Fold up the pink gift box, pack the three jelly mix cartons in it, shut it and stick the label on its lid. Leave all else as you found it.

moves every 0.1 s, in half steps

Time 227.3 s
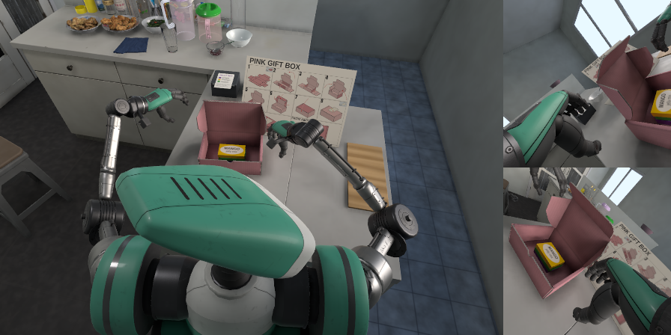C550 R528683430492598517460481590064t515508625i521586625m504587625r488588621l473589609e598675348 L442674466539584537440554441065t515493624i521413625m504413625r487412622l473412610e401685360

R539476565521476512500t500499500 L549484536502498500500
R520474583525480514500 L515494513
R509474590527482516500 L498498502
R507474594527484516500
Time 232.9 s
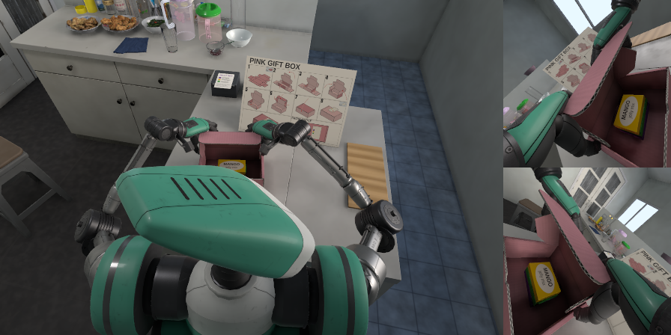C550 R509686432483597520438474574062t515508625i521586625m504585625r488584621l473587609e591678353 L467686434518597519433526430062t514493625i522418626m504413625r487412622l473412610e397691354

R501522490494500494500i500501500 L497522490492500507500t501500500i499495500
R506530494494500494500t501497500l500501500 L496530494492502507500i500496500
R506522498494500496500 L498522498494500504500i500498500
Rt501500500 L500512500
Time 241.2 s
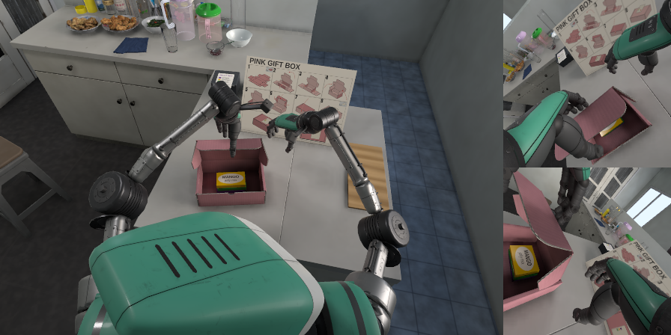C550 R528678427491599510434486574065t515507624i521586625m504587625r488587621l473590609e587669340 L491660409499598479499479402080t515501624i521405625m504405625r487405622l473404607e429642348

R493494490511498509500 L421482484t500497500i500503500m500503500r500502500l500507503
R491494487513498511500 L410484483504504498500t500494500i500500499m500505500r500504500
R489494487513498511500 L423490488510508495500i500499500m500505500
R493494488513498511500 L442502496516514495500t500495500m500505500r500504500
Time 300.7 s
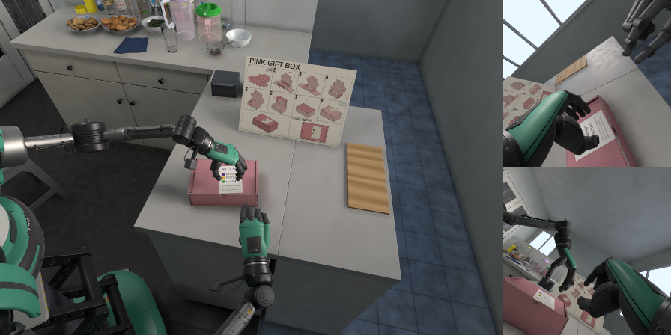C550 R500678360493542590497409542014t515526624i515567625m506543575r490540566l479539560e450665248 L486685398503600500400503494049t515485625i521421625m504421625r487422622l472418610e382661417

Rt500483500i500517500 L463478511t500515500i500485500m500484500r500484500l501489498e474496526
Rt500483500i500517500 L461478511r500487500l500492497
L461476509
L461476509
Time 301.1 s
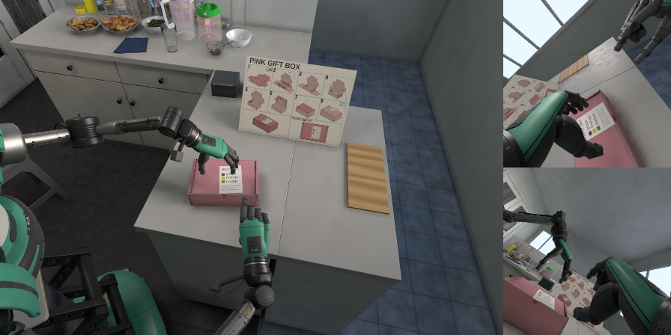C550 R500678360493542590497409542044t515507625i515588626m506543574r490540566l479539560e450665248 L478680400503600500400503495079t515500625i521407625m504406625r487406622l472405607e376661422

L463474511i500499500
L461476511
L461476511
L461476511
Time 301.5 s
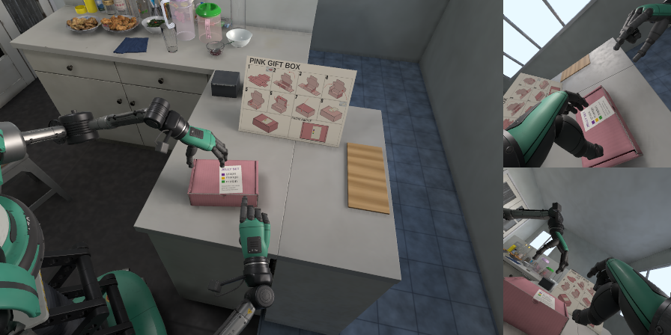C550 R500678360493542590497409542047t515504624i515589626m506543574r490540566l479539560e450665248 L469675402503600500400503494080t515500625i521406625m504406625r487405622l472404607e370661426

L461476509
L463476509
L463476509
L463476511
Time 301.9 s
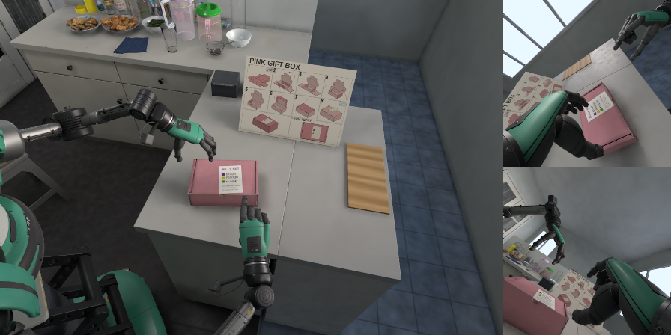C550 R500678360493542590497409542047t515504624i515589626m506543574r490540566l479539560e450665248 L461670404503600500400503495080t515500625i521406625m504406625r487405622l472404607e365660430

L461476511
L461476509
L461476509
L461476511
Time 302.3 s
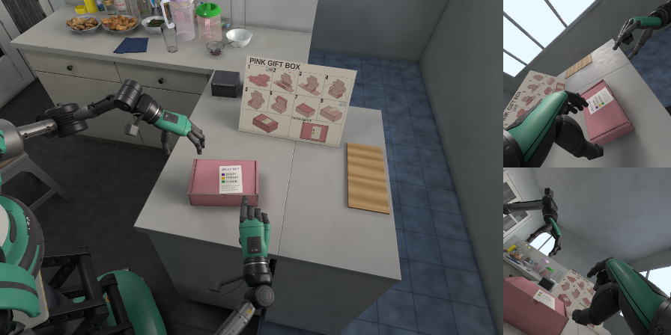C550 R500678360493542590497409542047t515504624i515589626m506543574r490540566l479539560e450665248 L453664407503600500400503495080t515500625i521406625m504406625r487405622l472404607e359659433

L463476511
L465478509
L478486506
L492494503
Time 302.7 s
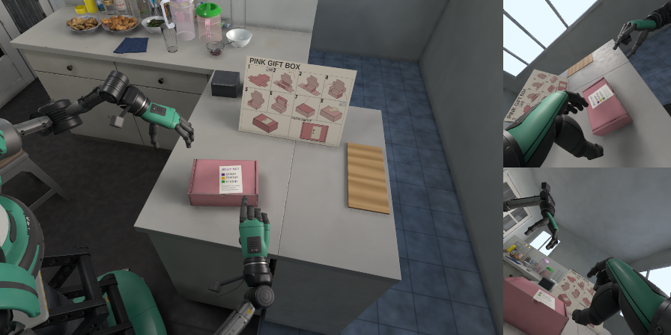C550 R500678360493542590497409542047t515504624i515589626m506543574r490540566l479539560e450665248 L446660409503600500400503495080t515500625i521406625m504406625r487405622l472404607e355658435

hold
hold
hold
hold
R498498500
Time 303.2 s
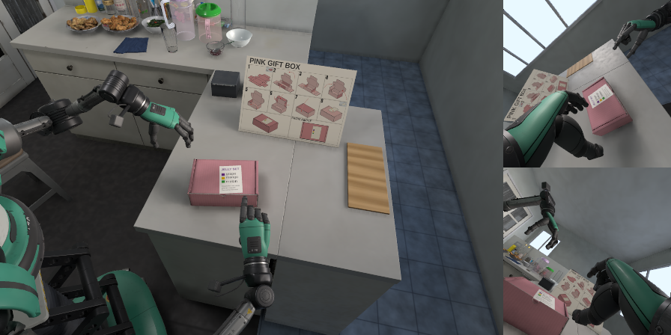C550 R500678360493542590497409542047t515504624i515589626m506543574r490540566l479539560e450665248 L446660408503600500400503495080t515500625i521406625m504406625r487405622l472404607e355658435

R498498498
hold
hold
hold
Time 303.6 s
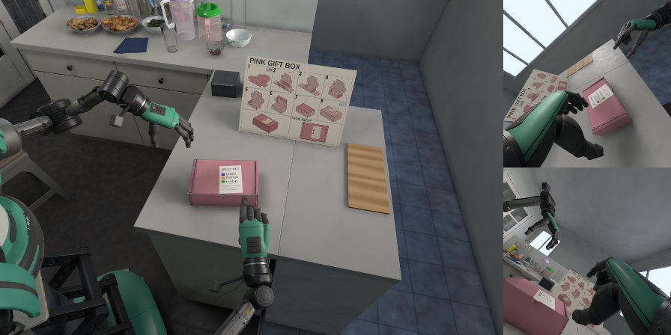C550 R499678359493542590497409542047t515504624i515589626m506543574r490540566l479539560e450665247 L446660408502600500400502495080t515500625i521406625m504406625r487405622l472404607e355658435

hold
hold
hold
hold
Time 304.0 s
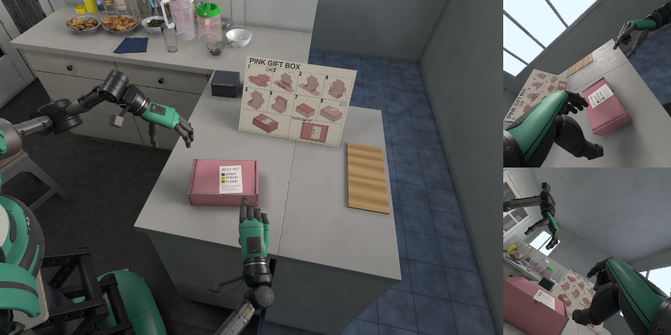C550 R499678359493542590497409542047t515504624i515589626m506543574r490540566l479539560e450665247 L446660408503600500400503495080t515500625i521406625m504406625r487405622l472404607e355658435

hold
hold
hold
hold
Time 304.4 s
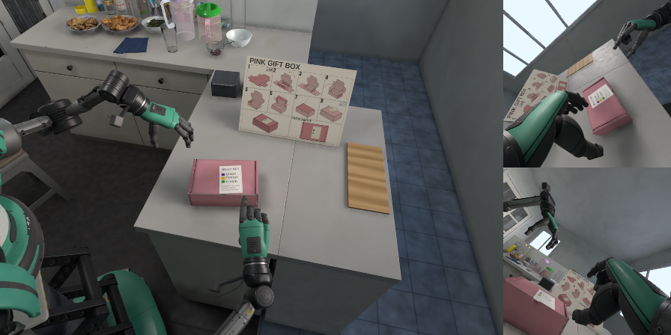C550 R499678359493542590497409542047t515504624i515589626m506543574r490540566l479539560e450665247 L446660408503600500400503495080t515500625i521406625m504406625r487405622l472404607e355658435

done
